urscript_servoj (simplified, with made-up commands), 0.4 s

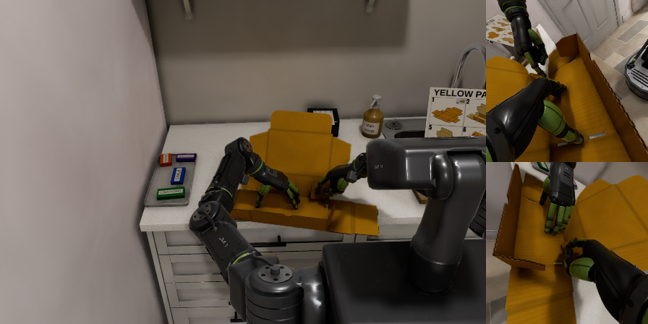R joints 68 19 -63 81 61 -69 9, 574 -3 954, -1 0 -100, 70 71 -1, 0, tips 33 78 95, 30 111 121, 5 40 64, -10 38 59, -22 38 54. L joints 70 27 -56 48 98 -87 -79, 585 179 925, 1 -3 -100, 8 100 -3, 96, tips 15 13 122, 21 -106 124, 4 -106 125, -13 -107 122, -28 -104 102. Torso joints 429. Base. Camera -368 249 1744, 82 2 -56, 0 -100 -4
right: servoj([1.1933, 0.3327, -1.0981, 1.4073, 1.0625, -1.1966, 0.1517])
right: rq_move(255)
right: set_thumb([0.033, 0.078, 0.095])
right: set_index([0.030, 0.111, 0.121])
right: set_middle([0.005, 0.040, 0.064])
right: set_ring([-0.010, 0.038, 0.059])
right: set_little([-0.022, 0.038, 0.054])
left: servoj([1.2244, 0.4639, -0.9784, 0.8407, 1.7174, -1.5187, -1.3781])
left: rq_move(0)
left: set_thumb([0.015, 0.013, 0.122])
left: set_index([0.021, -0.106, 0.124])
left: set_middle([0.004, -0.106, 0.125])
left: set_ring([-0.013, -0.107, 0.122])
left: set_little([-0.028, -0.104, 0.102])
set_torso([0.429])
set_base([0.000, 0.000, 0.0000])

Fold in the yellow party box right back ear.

right: servoj([1.1737, 0.3835, -1.0895, 1.4778, 1.0761, -1.2051, 0.1473])
right: set_index([0.029, 0.111, 0.121])
right: set_middle([0.005, 0.040, 0.065])
right: set_little([-0.022, 0.038, 0.055])
left: servoj([1.2124, 0.4540, -0.9897, 0.8176, 1.7082, -1.5191, -1.3976])
left: rq_move(18)
left: set_thumb([0.013, 0.008, 0.123])
left: set_middle([0.005, -0.100, 0.127])
